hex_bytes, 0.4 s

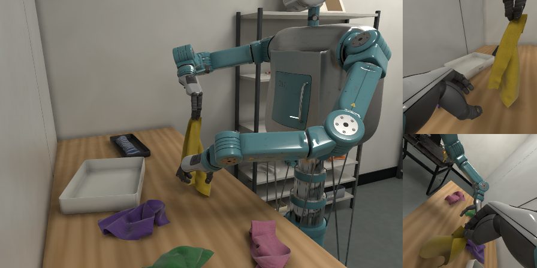R -24 240 1024, 0 100 0, 21 0 -98, 0, tips 16 44 122, 18 56 125, 4 53 123. L -17 398 864, 10 83 55, 96 6 -27, 42, tips 15 -18 124, 21 -75 126, 4 -76 125. Base. Camera 532, -1 29 96, 100 2 0

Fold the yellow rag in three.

800800800800800800FFF8008008008008008008008008008AC6749258DEB336848C37FE80D800800800800800800800800800800
